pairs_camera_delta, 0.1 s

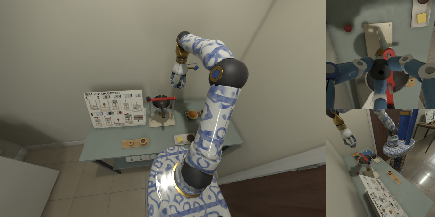R 98 -148 697, -1 71 71, -46 63 -63, 20, tips 0 -18 145, 15 9 145, -15 9 145. Base. Camera 805, 0 -63 -78

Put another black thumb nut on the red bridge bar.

position x=-11 y=+18 z=-4 rotation rx=-0.5 ry=-10.9 rz=-10.3 grip=+3 thumb thumb_x=+0 thumb_y=+30 thumb_z=-19 index index_x=-36 index_y=-22 index_z=-31 middle middle_x=+36 middle_y=-21 middle_z=-31
